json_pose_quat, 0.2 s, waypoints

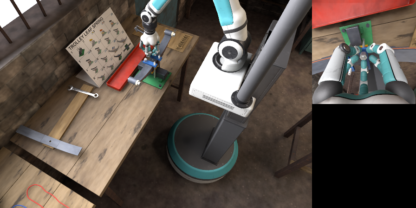R 497 -17 1020, 0 0 -100, -91 -42 0, 29, tips 0 -23 147, 22 -7 146, 13 19 146, -13 18 146, -22 -7 147. Base. Camera 30 793 1923, 25 -47 -85, -88 -47 0
{"arm": {"position": [0.497, -0.017, 1.020], "rotation": [0.002, -0.842, 0.539, 0.001], "gripper": 0.029, "thumb": [0.000, -0.023, 0.147], "index": [0.022, -0.007, 0.146], "middle": [0.013, 0.019, 0.146], "ring": [-0.013, 0.018, 0.146], "little": [-0.022, -0.007, 0.147]}, "base": [0.000, 0.000, 0.000]}

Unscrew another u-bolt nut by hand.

{"arm": {"position": [0.496, -0.017, 1.020], "rotation": [0.001, -0.847, 0.532, 0.001], "gripper": 0.021, "thumb": [0.000, -0.018, 0.147], "index": [0.018, -0.006, 0.146], "middle": [0.010, 0.015, 0.146], "ring": [-0.011, 0.015, 0.147], "little": [-0.017, -0.006, 0.147]}}
